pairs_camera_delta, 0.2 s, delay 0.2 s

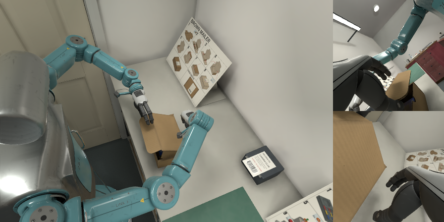R 96 76 1004, 7 59 81, -27 -77 58, 63, tips 15 8 124, 21 86 125, 4 86 126. L -86 41 952, 31 94 17, -34 -5 94, 64, tips 15 -7 124, 21 -86 125, 4 -86 125. Base. Camera 1781, 2 -61 -79

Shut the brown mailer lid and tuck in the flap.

R: position x=+0 y=+0 z=+0 grip=+1 thumb thumb_x=+0 thumb_y=+0 thumb_z=+0 index index_x=+0 index_y=+0 index_z=+0 | L: position x=+22 y=-32 z=-27 rotation rx=-0.1 ry=+0.0 rz=+0.0 grip=-1 thumb thumb_x=+1 thumb_y=-2 thumb_z=+1 index index_x=+0 index_y=+0 index_z=+0 middle middle_x=+0 middle_y=+0 middle_z=+0 | base forward=+0 left=+0 turn_left=+0.0
